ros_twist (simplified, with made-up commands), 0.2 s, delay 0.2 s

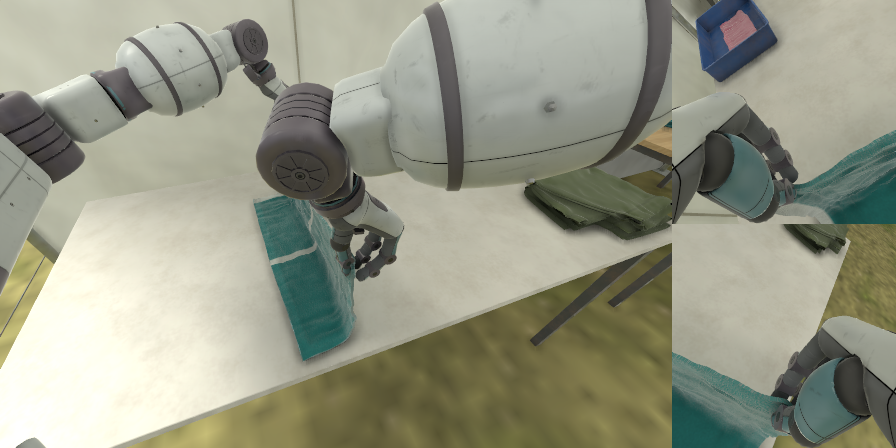R 493 134 189, -15 14 -98, 70 -68 -20, 0, tips 21 50 152, 31 69 154, 6 68 154. L 817 472 189, -15 13 -98, -71 68 20, 0, tips 22 -53 151, 31 -69 154, 6 -66 153. Base. Head 26 43. Camera 225 36 550, 66 32 -68, 44 -90 0

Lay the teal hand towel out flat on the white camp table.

right_twist: {linear: {x: 0.072, y: -0.072, z: -0.094}, angular: {x: 0.12, y: 0.11, z: 0.00}}
right_gripper: {position: 0.000}
right_thumb: {thumb_x: 0.000, thumb_y: 0.000, thumb_z: 0.000}
right_index: {index_x: 0.000, index_y: 0.000, index_z: 0.000}
right_middle: {middle_x: 0.000, middle_y: 0.000, middle_z: 0.000}
left_twist: {linear: {x: 0.077, y: -0.068, z: -0.093}, angular: {x: 0.12, y: 0.12, z: 0.00}}
left_gripper: {position: 0.000}
left_thumb: {thumb_x: 0.000, thumb_y: 0.000, thumb_z: 0.000}
left_index: {index_x: 0.000, index_y: 0.000, index_z: 0.000}
left_middle: {middle_x: 0.000, middle_y: 0.000, middle_z: 0.000}
cmd_vel: {linear: {x: 0.000, y: 0.000}, angular: {z: 0.00}}
head: {pan: 0.00, tilt: 0.00}
